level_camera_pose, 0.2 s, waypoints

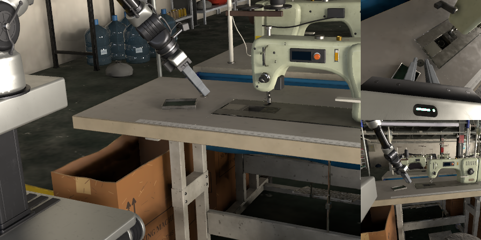R 44 482 1865, 56 81 17, 28 0 -96, 24. Camera 1299, -2 30 96, 100 6 0
R511620716556581517528500404024

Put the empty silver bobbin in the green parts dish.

R496620721556581517528500404019
